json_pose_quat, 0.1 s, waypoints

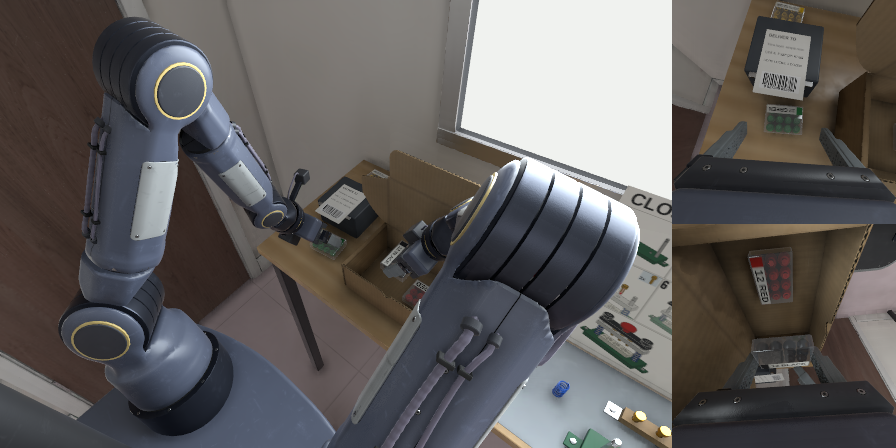R 490 12 119, 0 58 -82, -100 0 0, 73. L 452 225 82, 50 7 -87, 13 -99 0, 104. Base. Camera 104 -258 745, 44 52 -74, 67 -73 -11
{"right": {"position": [0.490, 0.012, 0.119], "rotation": [0.212, -0.674, 0.674, 0.215], "gripper": 0.073}, "left": {"position": [0.452, 0.225, 0.082], "rotation": [0.019, -0.964, -0.061, -0.258], "gripper": 0.104}, "base": [0.000, 0.000, 0.000]}

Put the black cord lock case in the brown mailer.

{"right": {"position": [0.493, 0.026, 0.093], "gripper": 0.062}, "left": {"position": [0.462, 0.226, 0.056]}, "base": [0.000, 0.000, -0.001]}
